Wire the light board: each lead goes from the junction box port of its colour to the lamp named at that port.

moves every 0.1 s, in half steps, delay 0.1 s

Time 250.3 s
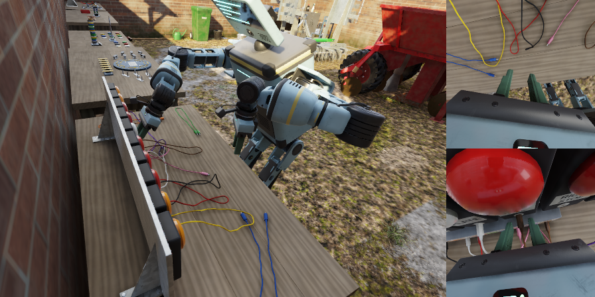C535 R427638454450582473452500588032e457579543 L525617417492600499489500599033e602570388

R548434558505496496500 L468512530502446492500
R549434574509494491500 L471514528501438494500
R544440587513490489500 L474516522501434494500e450484505
R537452600514486487500e484458585 L477514522499432493500e452480506
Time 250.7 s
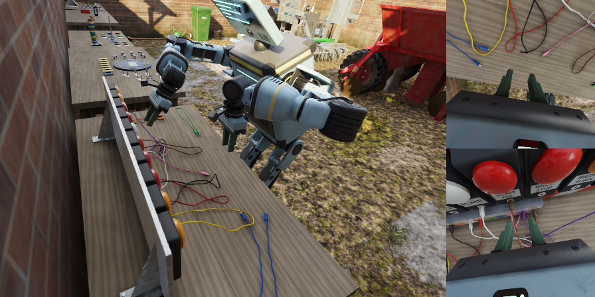C535 R437624467454585475449498586032e453569554 L518620423498600498449500586033e589567388

R531464607515486485500 L477514522499432493500
R524474611517486484500 L478514520497432494500
R520486615518484483500 L479516518497432494500
R515490615516482483500 L480516516497432494500e455490512
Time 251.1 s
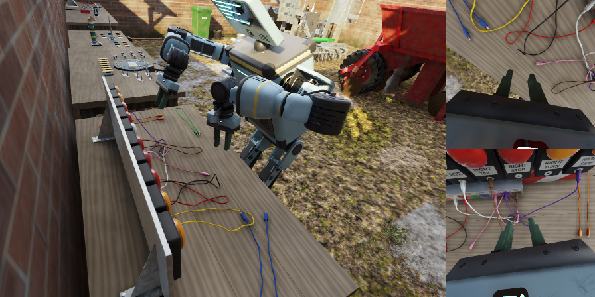C535 R444617491466592480439495579032e450562574 L513623427505600497413506549033e578564389

R512494618514482483500 L482516517494432494500e457488513
R511500619514484483500 L482514517492432493500e459490512
R509502618514484483500 L482514517492432493500e455490517
R507508617514484483500 L482516517489434494500
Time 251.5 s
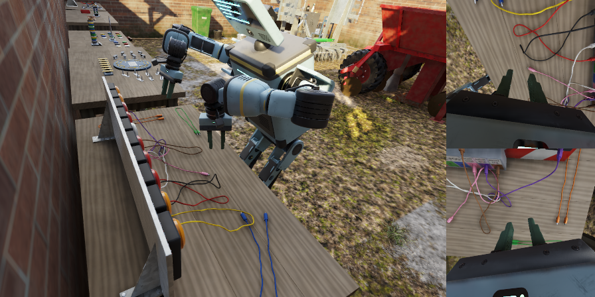C535 R447616516480597486429495570032e451563597 L509626431512599496401512499033e568562392

R506506619510486485500 L480514516488434496500
R508510620508488486500 L482518517489432494500
R509508614507490488500 L482516517488432493500
R509506601507492492500 L482514517485434494500e458490523
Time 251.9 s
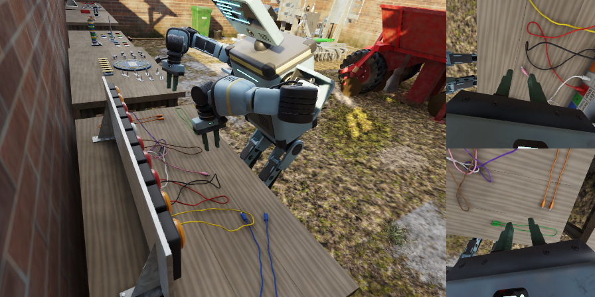C535 R449617542491599491422499562032e459568620 L504630435518598496415514449033e559561395

R508504582505496496500e546516566 L480514516484434496500e460488524
R507502554e534508543 L480514516484436496500e460496524
R504500522501500498500 L479516518482438495500e459496526
L479516518484444496500
